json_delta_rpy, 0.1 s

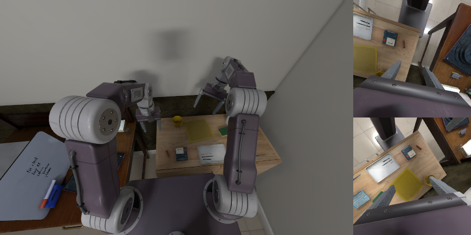R 497 -215 302, -7 28 -96, 39 89 24, 110. L 411 96 257, -1 0 -100, -6 100 0, 70. Camera 20 -7 802, 65 -5 -76, -9 -100 0

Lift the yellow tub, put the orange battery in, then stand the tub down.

{"right": {"position": {"x": 3.4, "y": 5.5, "z": -14.3}, "rotation": {"roll": 3.5, "pitch": 1.4, "yaw": -5.3}}, "left": {"position": {"x": -3.7, "y": -5.6, "z": -10.6}, "rotation": {"roll": -0.4, "pitch": -0.4, "yaw": 0.6}, "grip": 0.35}}
